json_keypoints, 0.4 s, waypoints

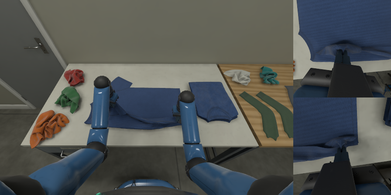R 506 -201 889, 1 -1 -100, -1 -100 1, 4. L 581 215 944, 12 -1 -99, -34 -94 -4, 5. Base. Head 0 52. Camera 106 0 1624, 62 0 -79, 0 -100 0
{"right": {"points": [504.7, -200.2, 1009.1, 506.6, -188.9, 889.0, 506.3, -212.8, 889.1]}, "left": {"points": [565.9, 215.6, 1062.9, 576.4, 202.8, 943.4, 585.0, 226.7, 944.3]}, "base": [0.0, 0.0, 0.000], "head": [-0.002, 0.907]}

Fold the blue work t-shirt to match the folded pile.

{"right": {"points": [527.1, -200.2, 994.0, 522.4, -190.9, 874.1, 522.2, -210.9, 874.2]}, "left": {"points": [617.5, 214.5, 1033.4, 609.7, 202.5, 913.5, 622.0, 226.3, 913.3]}, "base": [0.0, -0.1, 0.000], "head": [-0.010, 0.910]}
